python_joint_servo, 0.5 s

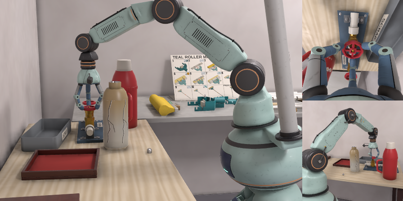R joints 19 35 72 4 63 0, 546 -192 910, 0 0 -100, 94 -35 0, 51, tips 0 -32 146, 29 17 146, -29 17 146. Torso joints 201. Base. Camera 373 1413 1227, -5 -98 -18, -100 5 0
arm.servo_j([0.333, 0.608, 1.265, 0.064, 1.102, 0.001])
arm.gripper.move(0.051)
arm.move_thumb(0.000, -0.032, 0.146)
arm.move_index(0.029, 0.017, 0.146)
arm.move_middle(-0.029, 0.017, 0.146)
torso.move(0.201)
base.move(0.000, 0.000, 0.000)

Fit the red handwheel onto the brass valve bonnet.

arm.servo_j([0.333, 0.617, 1.271, 0.064, 1.086, 0.000])
arm.gripper.move(0.036)
arm.move_thumb(0.000, -0.018, 0.141)
arm.move_index(0.010, 0.005, 0.139)
arm.move_middle(-0.008, 0.007, 0.138)
